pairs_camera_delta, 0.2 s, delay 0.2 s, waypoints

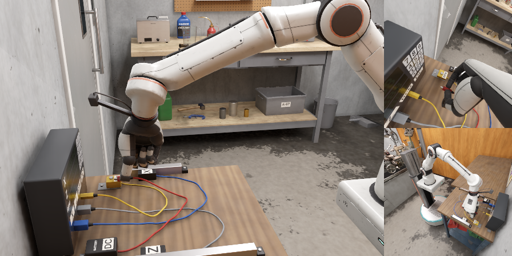R -176 138 920, -19 98 10, -9 -11 99, 0, tips 24 54 155, 27 80 157, 9 64 89, -14 61 80, -31 59 73. Base. Camera 547, 0 -92 -40

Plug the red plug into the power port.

position x=-17 y=+3 z=+7 rotation rx=-0.1 ry=+0.1 rz=+0.4 thumb thumb_x=+3 thumb_y=+19 thumb_z=-11 index index_x=+2 index_y=-19 index_z=-12 middle middle_x=+0 middle_y=-1 middle_z=+0 ring ring_x=+0 ring_y=+0 ring_z=+0 little little_x=+1 little_y=+0 little_z=+0 | base forward=+1 left=+0 turn_left=+0.0
